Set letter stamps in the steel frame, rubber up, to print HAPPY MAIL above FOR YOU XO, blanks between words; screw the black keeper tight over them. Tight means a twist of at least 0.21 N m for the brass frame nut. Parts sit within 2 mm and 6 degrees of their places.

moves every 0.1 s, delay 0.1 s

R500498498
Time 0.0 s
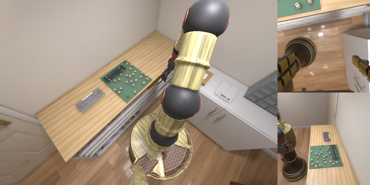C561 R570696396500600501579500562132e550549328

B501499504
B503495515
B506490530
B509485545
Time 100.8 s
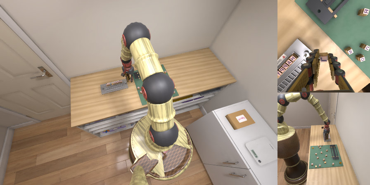C561 R482732410505600498593495464021e503579352

R450498494500450500500
R450498494500451499500
R451498495500452499500
R451498495500453500500
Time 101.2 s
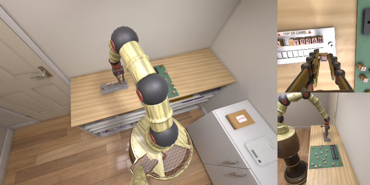C561 R462732409507600502594493532021e491581349

R451498495501454501500
R452499494501455501500
R454499495501457500500
R458500495500460500500
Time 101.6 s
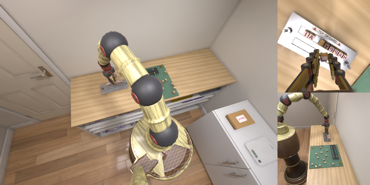C561 R442732407505600507556492582021e481584346

R463502496500462501500
R471505497500465501500
R477507498501468501500
R485508498501471501500
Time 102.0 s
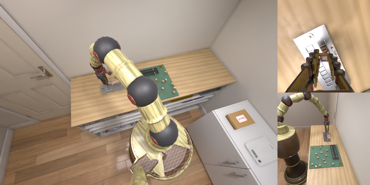C561 R427734405501600508506491599021e474588344

R491508498501475501500
R497507499500485501500
R500505499500494501500
R501502500
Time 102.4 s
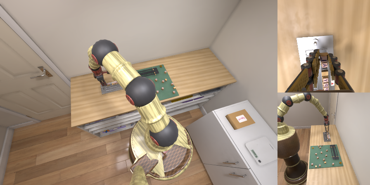C561 R422737405498600509473490596021e472591344

hold
hold
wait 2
R502498500
R503498501
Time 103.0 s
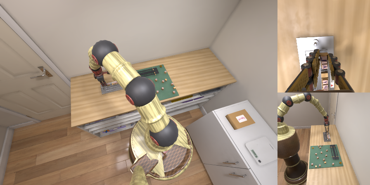C561 R422738405497600509472490596021e472592345

hold
R503498500
hold
hold
hold
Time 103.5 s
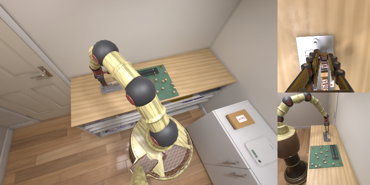C561 R422738405497600509472490596021e472592345

hold
R501500500
R501502500
R501504500
R502504500
R502504499
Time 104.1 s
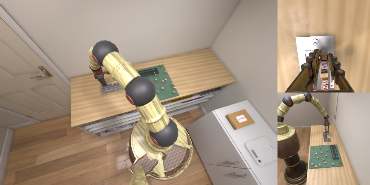C561 R422740405497600509472490596021e472593345

R502504499
R501504499
R501505500
R501505500
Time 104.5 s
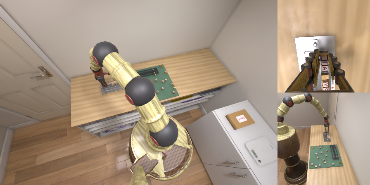C561 R422742405497600509472490596021e471594346

R502504500
R502504500
R502503500499500500500
R501503500498500499500
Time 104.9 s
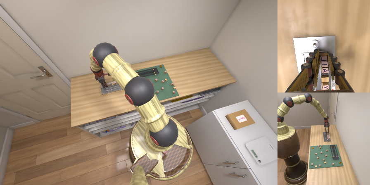C561 R422744405497600509472490596021e471596346

R501501500497500499500
R501501501496500499500
R501500501496500499500
R502500500498500499510
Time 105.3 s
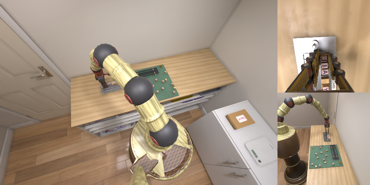C561 R422746406499600505472494596021e470599348

R502499500499500500507
hold
hold
hold
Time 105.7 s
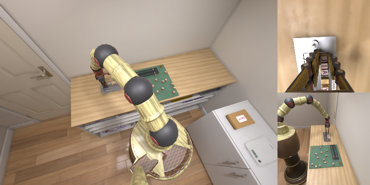C561 R422746406499600503472497596021e470600349

R501498500
hold
hold
hold
R501488500
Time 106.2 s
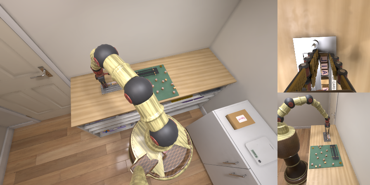C561 R422746406499600503472497596029e470600349

R504476500500501500500
R515464501500505500500
R532463500500510500500
R552473501500514500500
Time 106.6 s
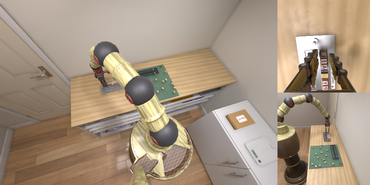C561 R424739406499600503474497597029e473594347

R567486501499516500500
R575497502499519500500
R575498503499520500500
R575499502499521499500
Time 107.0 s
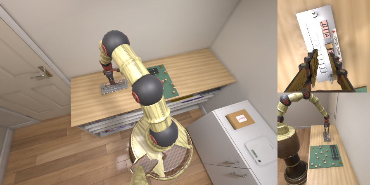C561 R447732407499600503496497600029e486582348

R575499501499522499500
R575499502500524499500
R575498501500525499500
R575498502500525499500
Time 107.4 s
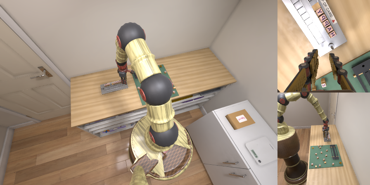C561 R477732407500600502526498596029e501577350

R574499502499525499500
R574499502499525499500
R574499502499526499500
R574498502500526499500
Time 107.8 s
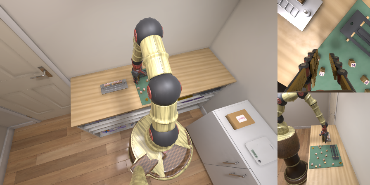C561 R506732408500600501557499582029e518574352

R574498501500526499500
R574498501500525499500
R574499501500525499500
R574499502500524499500
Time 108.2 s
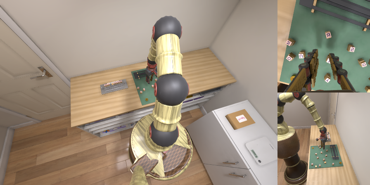C561 R535732409500600501582500557029e535574353

R574499502500524499500
R574498503500523499500
R573499502500521499500
R567503502500520499500
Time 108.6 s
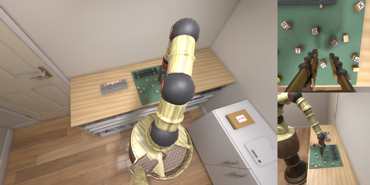C561 R565732410499600500596501527029e552576353

R558508501500519499500
R540515500500517499500
R523519501500514499500
R508518500500509499500
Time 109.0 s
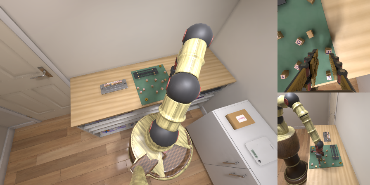C561 R587736411499600500600501501029e565581353

R502513500
R500505499
hold
hold
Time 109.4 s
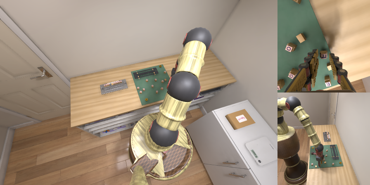C561 R590742411499600500600501493029e567586355

hold
hold
hold
hold
R498498498
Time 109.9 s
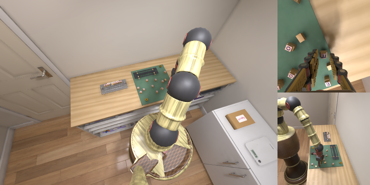C561 R590742411500600500600500493029e567586355

hold
hold
hold
R500500499500501499500
R500502498
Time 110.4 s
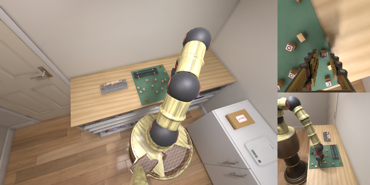C561 R589742411500600500600500493029e567586355

R500505498
R500507498
R500509499
R500509499501500500489
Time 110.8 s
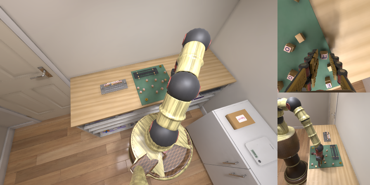C561 R590744411500600500600500492029e567588356

R500506498
R500502498
R500499499500500500500
hold
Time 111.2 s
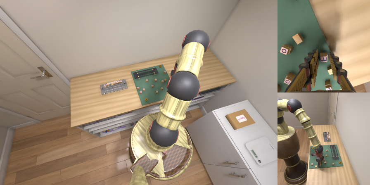C561 R589747410500600500600500492026e568590357

hold
hold
R500488498500500500495
R498476498500499500500
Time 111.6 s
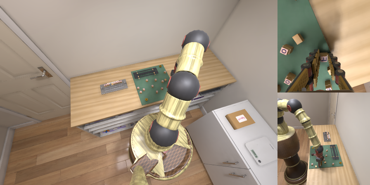C561 R590747411500600500600500492022e568590357

R487463498500494500500
R472461496500488500500
R452470497500481499500
R436485496500477499500
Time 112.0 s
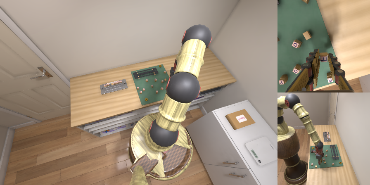C561 R584736410501600501600499500021e562580353

R426496496499473499500
R426499497500472499500
R427499496500470500500
R427499495501468500500
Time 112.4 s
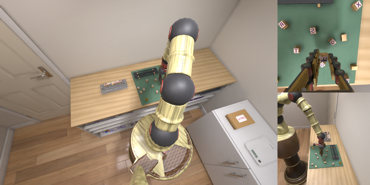C561 R558732410503600501594497534021e547575353

R426498495501467500500
R426498496501466500500
R426498496501466500500
R426499496501466500500
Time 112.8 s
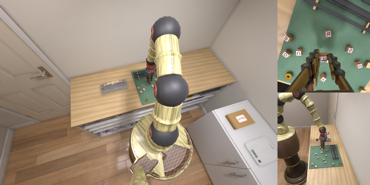C561 R529732409504600504570495572021e529573352

R426499496501467500500
R426499497501467501500
R426498497501468501500
R426499496502469501500
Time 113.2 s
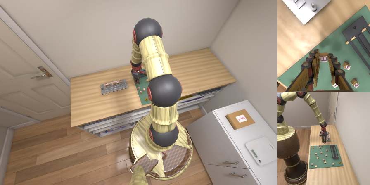C561 R500732408503600506530493595021e513574350

R432501496502472501500
R440504496501474502500
R455508498501476502500
R469512499501479502500
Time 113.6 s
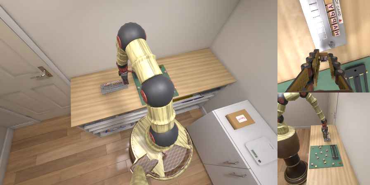C561 R473733407501600509491491599021e499577348

R484513499500487501500
R494510500500495501500
R499505500
hold
